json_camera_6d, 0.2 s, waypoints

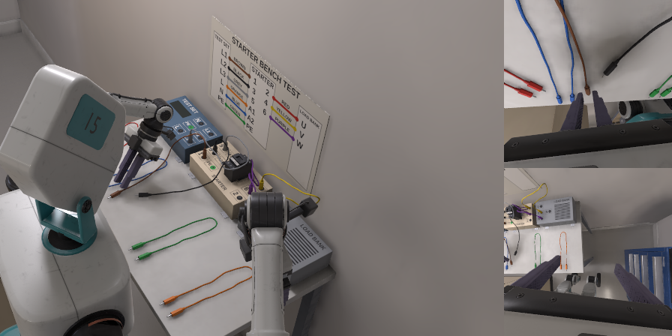R 26 206 1111, 1 53 85, 37 79 -50, 128. L -407 43 1748, -51 84 21, 69 54 -48, 22. Base. Camera 1309, 10 -73 -68
{"right": {"position": [0.026, 0.206, 1.111], "rotation": [0.929, -0.319, 0.186, 0.369, 0.787, -0.495], "gripper": 0.128}, "left": {"position": [-0.407, 0.043, 1.748], "rotation": [0.513, 0.094, 0.853, 0.693, 0.540, -0.477], "gripper": 0.022}, "base": [0.000, 0.000, 0.000]}

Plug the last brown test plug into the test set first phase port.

{"right": {"position": [0.027, 0.206, 1.111], "rotation": [0.929, -0.318, 0.187, 0.369, 0.787, -0.495], "gripper": 0.128}, "left": {"position": [-0.419, 0.059, 1.751], "rotation": [0.430, 0.212, 0.878, 0.699, 0.537, -0.472], "gripper": 0.022}, "base": [0.000, 0.000, 0.000]}
